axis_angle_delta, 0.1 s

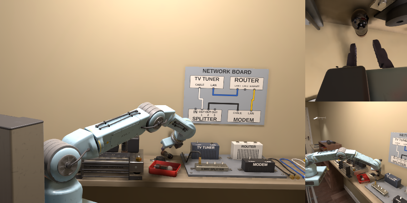R 833 -29 62, 43 61 -67, -88 46 -15, 37. Base. Camera -660 -702 546, 88 46 -15, 47 -88 3

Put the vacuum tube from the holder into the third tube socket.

position: 0.1 0.0 -0.2; rotation: -0.68 0.19 0.70 0.6
base: 0.0 0.0 0.0
